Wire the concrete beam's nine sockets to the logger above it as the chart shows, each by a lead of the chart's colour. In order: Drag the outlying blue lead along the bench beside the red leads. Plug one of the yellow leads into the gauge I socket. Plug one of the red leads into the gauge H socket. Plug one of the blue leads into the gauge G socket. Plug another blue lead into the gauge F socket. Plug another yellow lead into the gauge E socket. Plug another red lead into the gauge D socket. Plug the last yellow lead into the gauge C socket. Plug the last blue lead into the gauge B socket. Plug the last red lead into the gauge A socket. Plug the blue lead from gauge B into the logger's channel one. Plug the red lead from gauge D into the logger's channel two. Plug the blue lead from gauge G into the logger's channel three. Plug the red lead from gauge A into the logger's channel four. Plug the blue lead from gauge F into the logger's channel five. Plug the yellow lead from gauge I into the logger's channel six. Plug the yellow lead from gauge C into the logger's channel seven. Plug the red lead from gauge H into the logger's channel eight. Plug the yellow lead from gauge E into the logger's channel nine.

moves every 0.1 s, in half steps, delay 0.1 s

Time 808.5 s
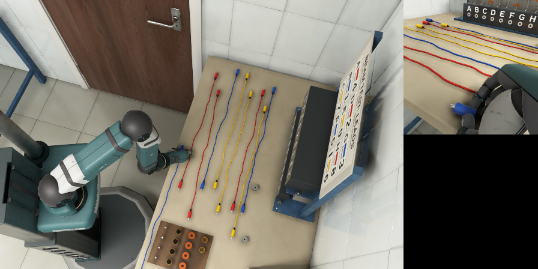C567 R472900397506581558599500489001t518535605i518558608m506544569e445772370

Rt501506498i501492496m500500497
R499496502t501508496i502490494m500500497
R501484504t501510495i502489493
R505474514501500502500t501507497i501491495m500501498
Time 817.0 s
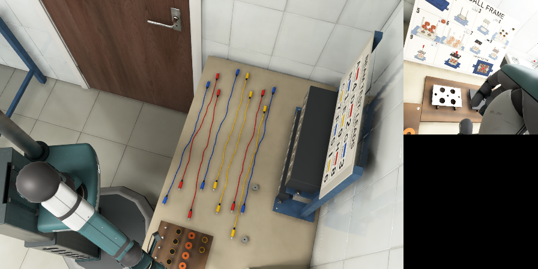C567 R466843265507599512565505424012t517528606i517567608m507543575e397722313

R501472498e502470499
R501460498e500460500
R500450500e495458505
R500450500e495456505
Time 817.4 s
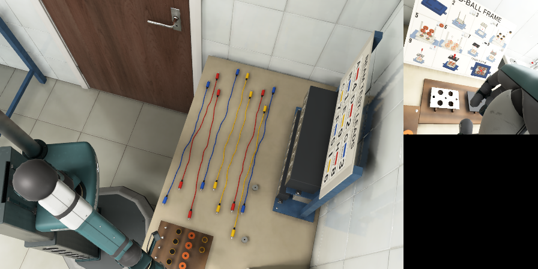C567 R466838265507599512565505424012t517528606i517567608m507543575e397717313

R500456500e498458501
R500460500e500460500
R500460500e500460500
R500458500e500458500
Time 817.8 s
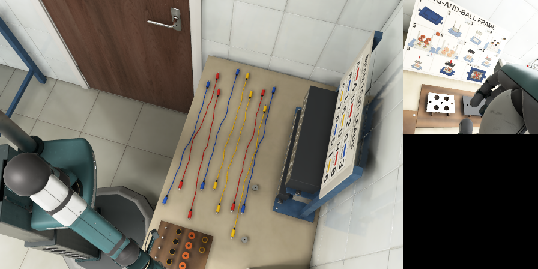C567 R467828265507599512565505424012t517528606i517567608m507543575e396708314

R500458500e500458500
R500460500e500458500
R500460500e500460500
R500462500e502460499
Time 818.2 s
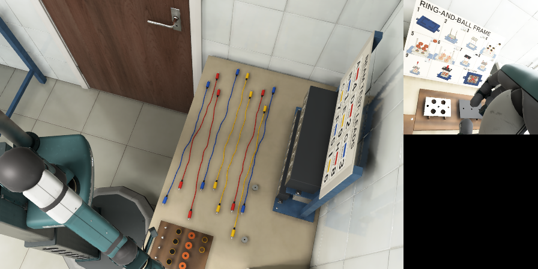C567 R467819265507599512565505424012t517528606i517567608m507543575e396699314

R500462500e502460499
R500460500e500460500
R500458500e500460500
R500464500e503460497
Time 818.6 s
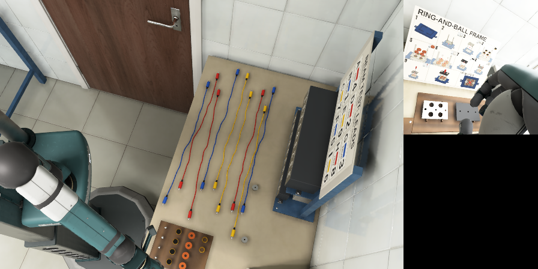C567 R467810265507599512565505424012t517528606i517567608m507543575e396690313

R500476500e510464492
R500488500
hold
hold
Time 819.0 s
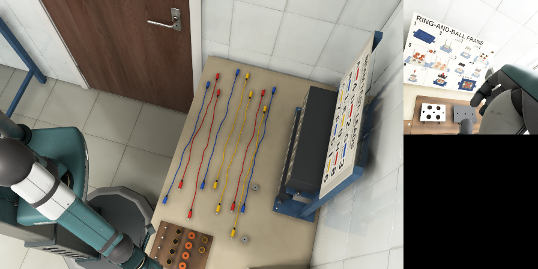C567 R467805265507599512565505424012t517528606i517567608m507543575e398683312

hold
hold
hold
B500500504
B500500512
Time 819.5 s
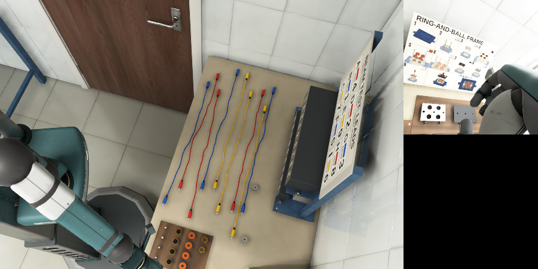C567 R467805265507599512565505424012t517528606i517567608m507543575e397684313

B500500523
B500500534
B500500543
R499500502 B500500552
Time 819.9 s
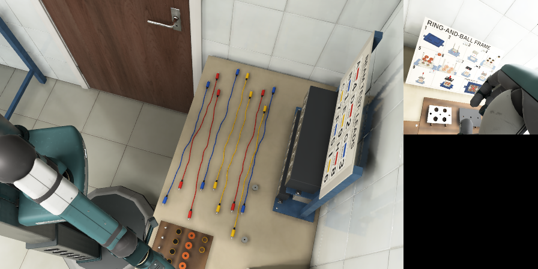C567 R470805271506599513570505429012t517528606i517567608m507543575e398684315

B500500560
B500500566
B500500571
R502500501 B500500577
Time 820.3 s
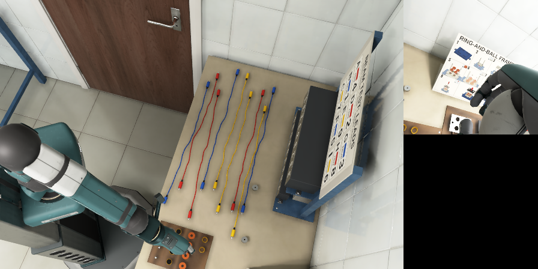C567 R478805291504599514581505442012t517528606i517567608m507543575e400684321

B500500580
B500500581
B500500581
B500500581
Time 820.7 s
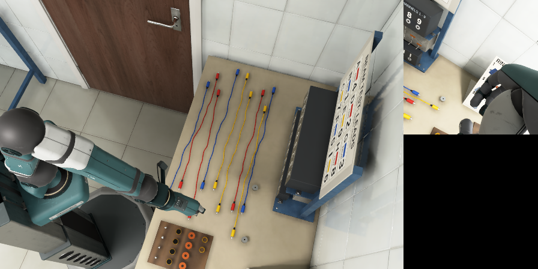C567 R484805319501599514592505462012t517528606i517567608m507543575e401684330

B500500578
B500500574
B500500569
B500500562
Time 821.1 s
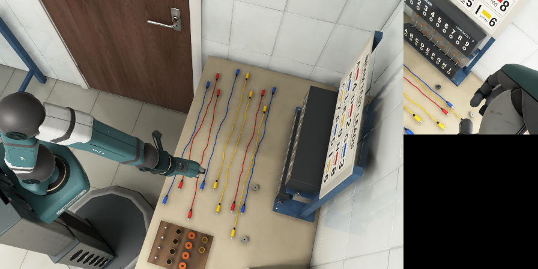C567 R482805347497599514599505485012t517528606i517567608m507543575e399684339

B500500555
B500500547
B500500537
R501498498 B500500527
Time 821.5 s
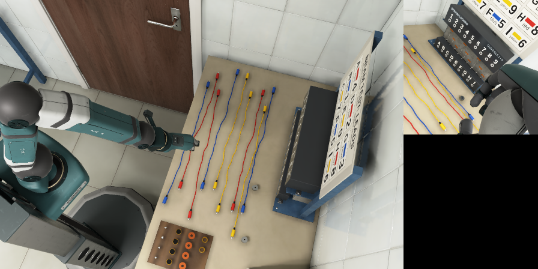C567 R477805367495599513600505501012t517528606i517567608m507543575e396684345

B500500517
R501500498 B500500507
B504500501
B512500499
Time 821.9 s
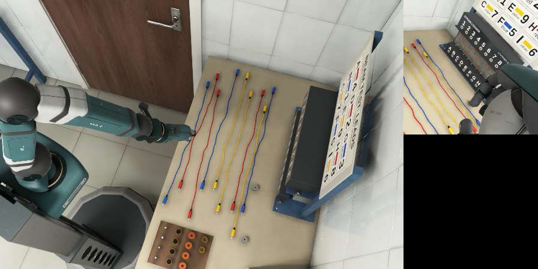C567 R475804374495599513600505507012t517528606i517567608m507543575e395684347

B521500499
B530500499
B538500499
B545500499
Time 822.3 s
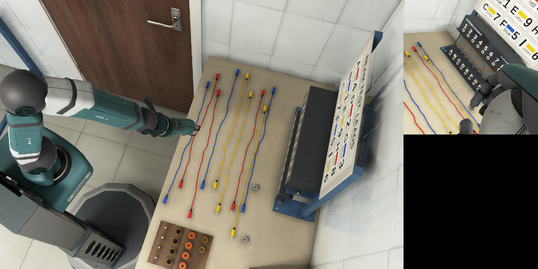C567 R479804380495599513600505507012t517528606i517567608m507543575e400684354

B551500499
B557500499
B562500499
B566500499
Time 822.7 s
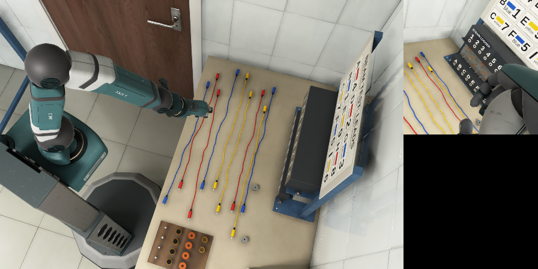C567 R493804401495599513600505507012t517528606i517567608m507543575e415684377

B569500499
B571500499
B572500499
B571500499
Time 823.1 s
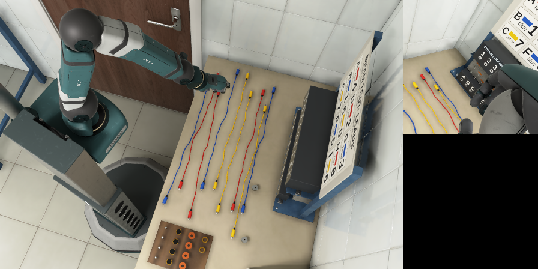C567 R507805422495599513600505506012t517528606i517567608m507543575e427684396

B569500499
B566500499
B563500499
B558500499
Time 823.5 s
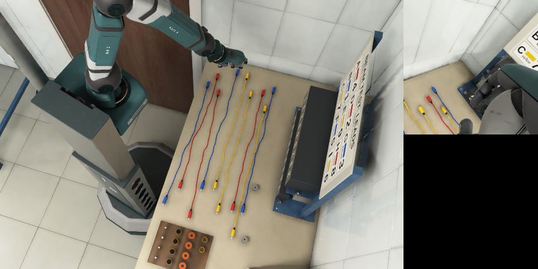C567 R523805447495599513600505506012t517528606i517567608m507543575e443684421

B551500499
B545500499
B538500499
B530500499
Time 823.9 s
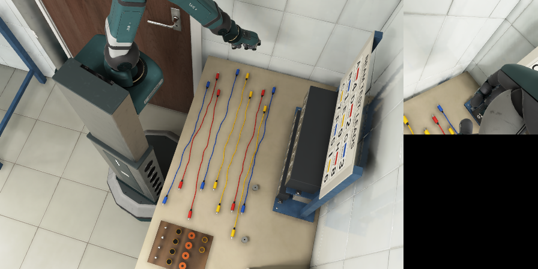C567 R536805466495599513600505506012t517528606i517567608m507543575e456684440

B521500500
B513500500
B505500499
B500500495
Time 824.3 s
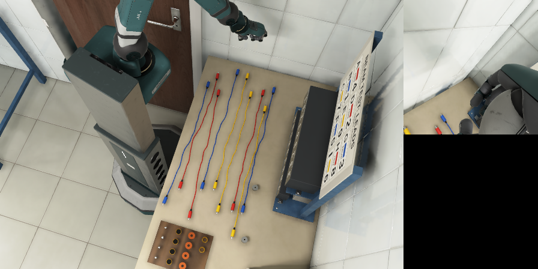C567 R542805474495599513600505506012t517528606i517567608m507543575e461684448

B499500489
B500500482
B500500474
B500500467
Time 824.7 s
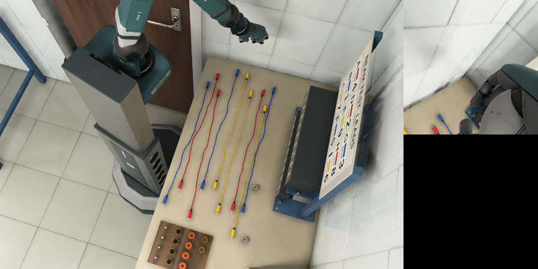C567 R543804470495599513600505503012t517528606i517567608m507543575e462684447

R501500498 B500500460
B500500454
B500500448
R500500500 B500500442
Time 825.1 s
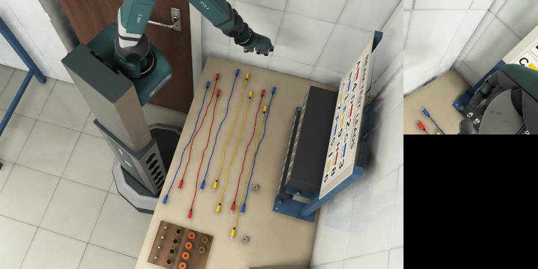C567 R547805457497599514599505491012t517528606i517567608m507543575e464684443

B500500437
B500500432
R501500498 B500500428
R501500498 B500500424
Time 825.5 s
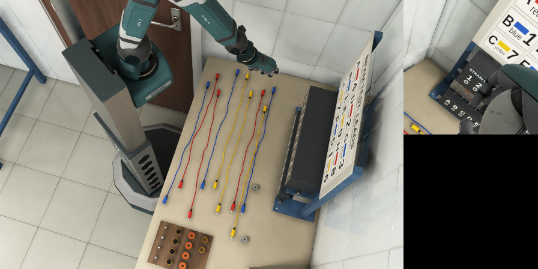C567 R550805435499599514596505473012t517528606i517567608m507543575e466684436

R501500498500500500500 B500500421
B500500418
B500500416
B500500415
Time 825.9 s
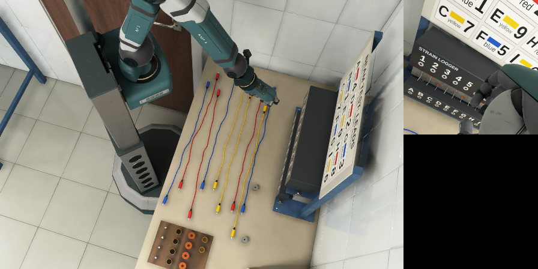C567 R547805406502599514587505451012t517528606i517567608m507543575e466684427

B500500415
R498500499 B500500415
B500500415
B500500416
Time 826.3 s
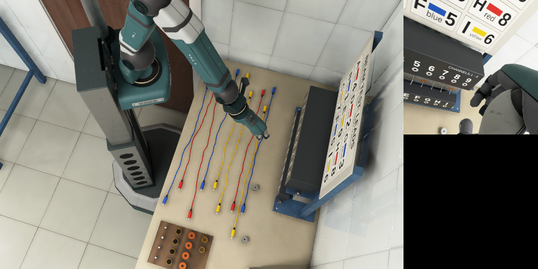C567 R538805376506599513572505431012t517528606i517567608m507543575e464684418

B500500418
B500500420
B500500424
B500500427
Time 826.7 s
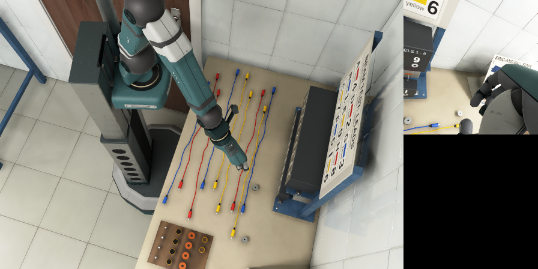C567 R521805351509599511553505415012t517528606i517567608m507543575e460684409

B500500432
R500500500 B500500436
B500500442
B500500447
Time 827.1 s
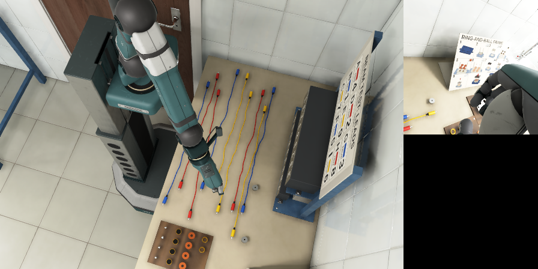C567 R501805332511599509532505406012t517528606i517567608m507543575e454684402

B500500453
B500500459
R500500500 B500500466
B500500473
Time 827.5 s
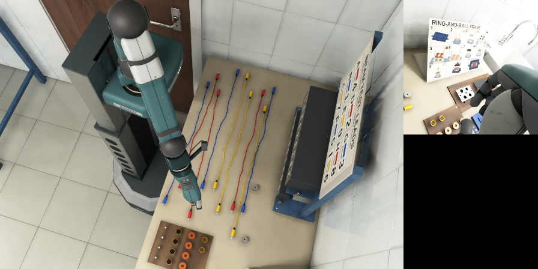C567 R489805324512599507521505402012t517528606i517567608m507543575e451684399

B500500480
R502500501 B500500488
B500500495
hold
